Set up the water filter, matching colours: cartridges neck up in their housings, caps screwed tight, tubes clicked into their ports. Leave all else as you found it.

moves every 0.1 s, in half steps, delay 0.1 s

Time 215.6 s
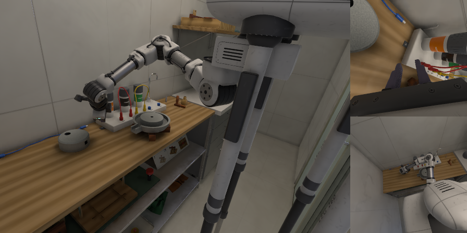C525 R421604449486576563475436572032e485519471

R440518497511444444500e449510455
R438522501509446444500e453518459
R438524507509446444500e457522461
R436524513509444444500e459526461
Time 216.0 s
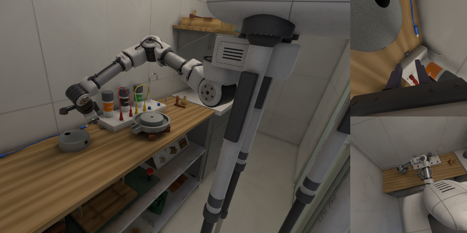C525 R410608449492576565433448553032e477521464

R432528519507444444500e459530459
R430532523505444444500
R434532525505448448500
R444530525503456456500
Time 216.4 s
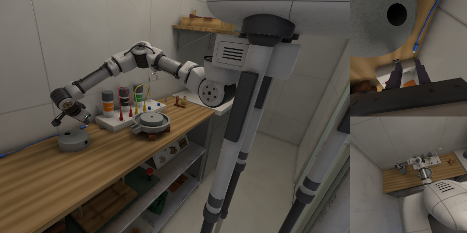C525 R394614454497575566403483515032e467530454

R460520519503470470500
hold
R496502502
hold
